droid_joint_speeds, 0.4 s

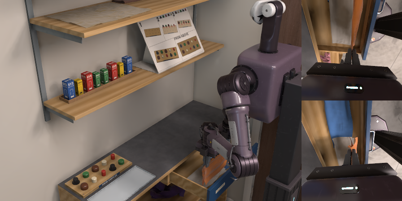R joints -25 18 -31 117 -16 -86 140, 245 -87 867, 1 0 -100, -100 -3 -1, 3. L joints -29 19 -26 119 -20 -84 -38, 239 109 866, 2 0 -100, -100 -3 -2, 2. Torso joints 885. Base. Camera -543 1366 1966, 60 -66 -45, -74 -67 -1

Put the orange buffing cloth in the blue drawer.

[0.00, -0.01, 0.00, -0.05, 0.01, 0.01, -0.01, 1.00, 0.00, 0.01, -0.02, -0.04, 0.01, 0.03, 0.01, 1.00, 0.000, 0.000, 0.000, 0.000]
